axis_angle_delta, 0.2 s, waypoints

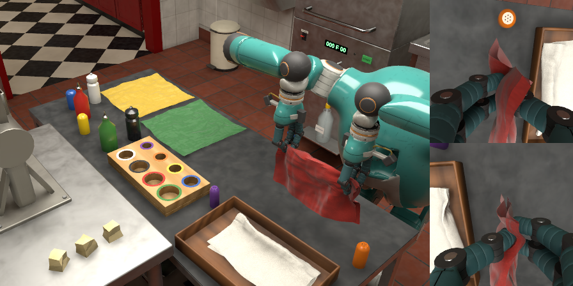R 449 -94 199, 5 0 -100, -100 -3 -5, 0, tips 0 6 141, 12 16 144, -12 15 146. L 446 109 196, 6 0 -100, 100 3 6, 0, tips 0 7 145, 12 -4 147, -12 -2 147. Base. Camera 1233 515 902, -55 -61 -57, -75 66 0

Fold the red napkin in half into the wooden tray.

right position: 0.9 0.0 0.0; thumb: 0.0 1.8 -1.3; index: 0.0 -1.4 -0.6; middle: 0.0 -2.2 -1.0
left position: 0.8 0.0 0.0; rotation: -0.70 -0.71 -0.02 0.3; thumb: 0.0 -3.0 -2.0; index: 0.0 2.6 -1.5; middle: 0.0 2.4 -1.4
